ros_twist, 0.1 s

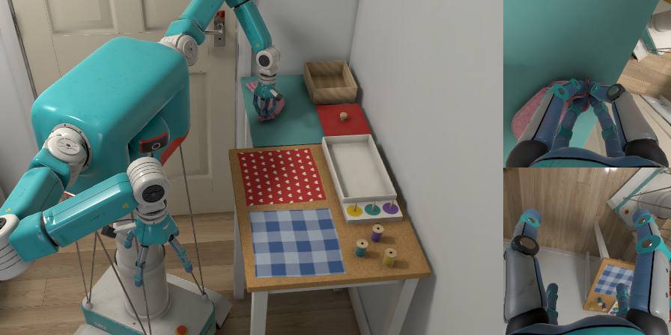R 363 -386 331, 0 0 -100, 0 100 0, 126, tips 0 -73 123, 72 0 123, 0 72 123, -72 0 123. L 220 528 40, 1 -13 -99, 10 -99 13, 2, tips 0 8 124, 9 0 124, 0 -7 121, -10 0 124. Base. Camera 838 -1020 1282, -29 68 -67, 91 41 3

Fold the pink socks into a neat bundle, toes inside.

right_twist: {linear: {x: 0.000, y: 0.000, z: 0.000}, angular: {x: 0.00, y: 0.00, z: 0.00}}
right_gripper: {position: 0.126}
right_thumb: {thumb_x: 0.000, thumb_y: 0.000, thumb_z: 0.000}
right_index: {index_x: 0.000, index_y: 0.000, index_z: 0.000}
right_middle: {middle_x: 0.000, middle_y: 0.000, middle_z: 0.000}
right_ring: {ring_x: 0.000, ring_y: 0.000, ring_z: 0.000}
left_twist: {linear: {x: -0.022, y: 0.097, z: 0.041}, angular: {x: -0.64, y: -0.12, z: 0.23}}
left_gripper: {position: 0.000}
left_thumb: {thumb_x: 0.000, thumb_y: 0.000, thumb_z: 0.000}
left_index: {index_x: 0.000, index_y: 0.000, index_z: 0.000}
left_middle: {middle_x: 0.000, middle_y: 0.000, middle_z: 0.000}
left_ring: {ring_x: 0.000, ring_y: 0.000, ring_z: 0.000}
cmd_vel: {linear: {x: 0.000, y: 0.000}, angular: {z: 0.00}}
